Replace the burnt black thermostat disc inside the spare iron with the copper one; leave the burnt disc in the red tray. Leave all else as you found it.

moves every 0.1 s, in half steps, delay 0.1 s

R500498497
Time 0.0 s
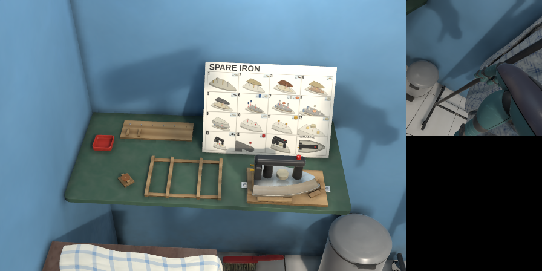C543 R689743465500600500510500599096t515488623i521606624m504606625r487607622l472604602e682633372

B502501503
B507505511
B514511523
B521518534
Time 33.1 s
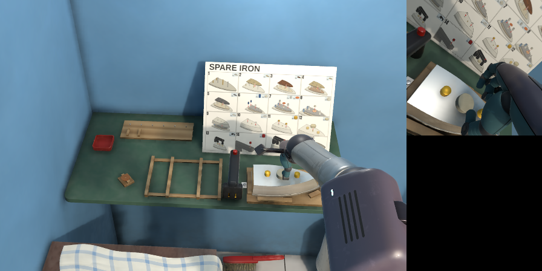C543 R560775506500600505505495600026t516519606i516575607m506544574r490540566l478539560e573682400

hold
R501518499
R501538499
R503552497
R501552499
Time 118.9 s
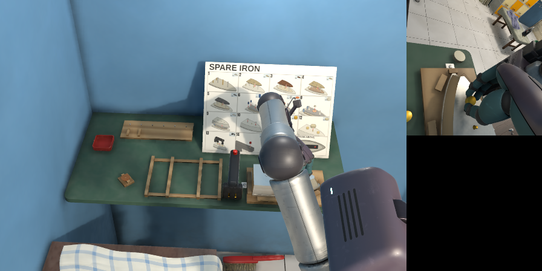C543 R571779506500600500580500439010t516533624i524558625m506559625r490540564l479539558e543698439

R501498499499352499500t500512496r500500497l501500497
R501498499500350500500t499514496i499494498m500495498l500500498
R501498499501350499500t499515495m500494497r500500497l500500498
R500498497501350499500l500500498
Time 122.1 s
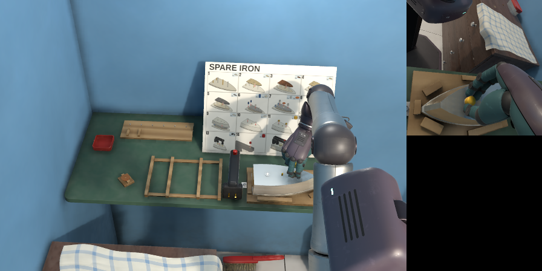C543 R571779506500600501444500417013t516531625i524559625m506560625r490543556l478542551e573697449

R500498497499498499500t499494499i500508500m500507500r500498504l500499504
Rt499496500m500504500r501496505l501498506
Rt500499500r500498506
R501500499500502500500r500499503l500500502
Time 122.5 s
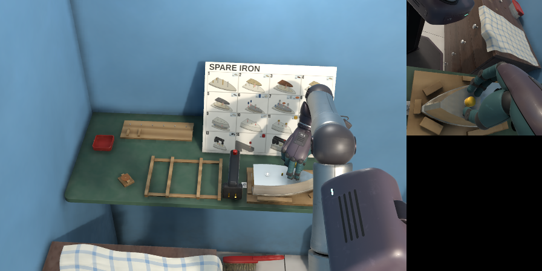C543 R571779505500600500445500416027t515525625i524567625m506568625r490540561l478539556e573698449

R501500499500514500500t500501500r500500502l500500502
R503500500500530500500r500500502e497494495
R503498500500566500500l501499503
R501498499501602499500r500500502l501500502
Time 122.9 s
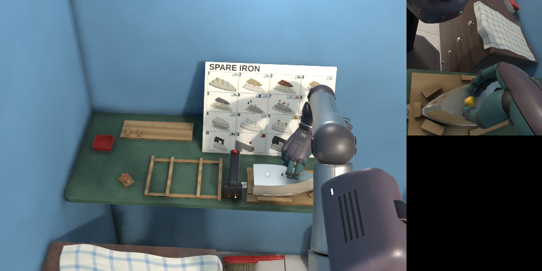C543 R571779506500600500438500422026t515526625i524567625m506568625r490540563l478539558e573697449

R501498499500630500500r500500502
R501496499501642501500
R501496499501646501500
R501496499501646501500
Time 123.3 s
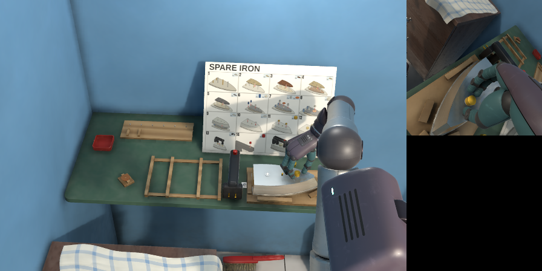C543 R571779506501600500402501480026t515526625i524567625m506568625r490540566l479539559e574692441

R501498496501646501500
R501498496501644501500
R501498496503636500500
R503498497503624500500
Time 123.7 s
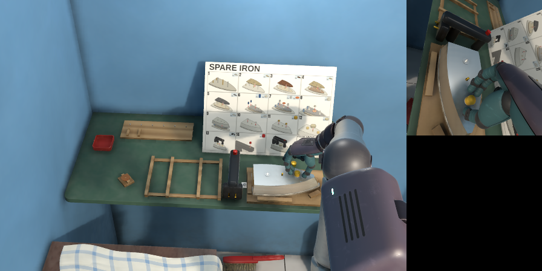C543 R571779506500600499418501557026t515526625i524567625m506568625r490540566l479539560e573685423

R501498499503610500500
R501498499503592500500
R500496500503576500500
R499496501503564500500
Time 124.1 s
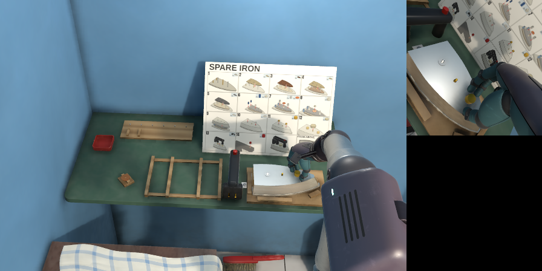C543 R572779505500600499466501594026t515526625i524567625m506568625r490540566l479539560e572682408

R499496501503558500500
R497498500500558500500
R497498500501558501500
R499498501500558500500
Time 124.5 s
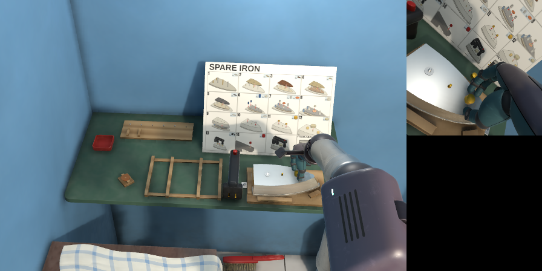C543 R571779505500600499498501600026t515526625i524567625m506568625r490540566l479539560e573681403

R500500503501558499500
R501498501501560499500
R501498501501566499500
R501498501503584500500
